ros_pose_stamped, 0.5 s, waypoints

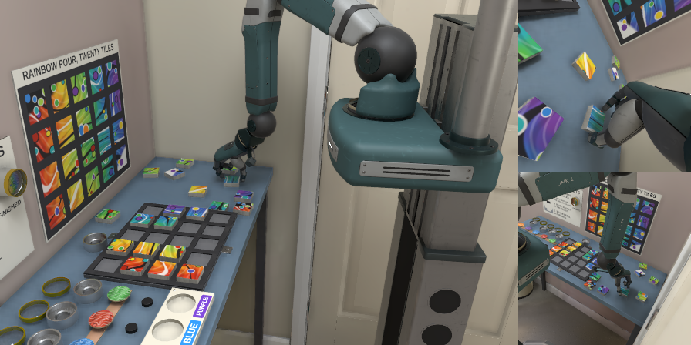R 401 -312 26, -10 -35 -93, 96 -27 0, 33, tips 15 14 124, 15 80 125, 6 43 74. Base. Camera 227 899 593, 7 -91 -41, -100 -9 2
pose: {position: {x: 0.4007, y: -0.3121, z: 0.0256}, orientation: {x: 0.782, y: 0.594, z: -0.151, w: 0.112}}
gripper: {position: 0.0330}
thumb: {thumb_x: 0.0150, thumb_y: 0.0137, thumb_z: 0.1244}
index: {index_x: 0.0152, index_y: 0.0799, index_z: 0.1253}
middle: {middle_x: 0.0061, middle_y: 0.0434, middle_z: 0.0742}
base: {forward: 0.0000, left: 0.0000, turn_left: 0.000}

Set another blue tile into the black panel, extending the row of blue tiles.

pose: {position: {x: 0.4016, y: -0.3123, z: 0.0174}, orientation: {x: 0.780, y: 0.596, z: -0.151, w: 0.116}}
gripper: {position: 0.0328}
thumb: {thumb_x: 0.0150, thumb_y: 0.0161, thumb_z: 0.1244}
index: {index_x: 0.0152, index_y: 0.0781, index_z: 0.1253}
middle: {middle_x: 0.0061, middle_y: 0.0435, middle_z: 0.0740}
base: {forward: 0.0002, left: 0.0000, turn_left: 0.000}
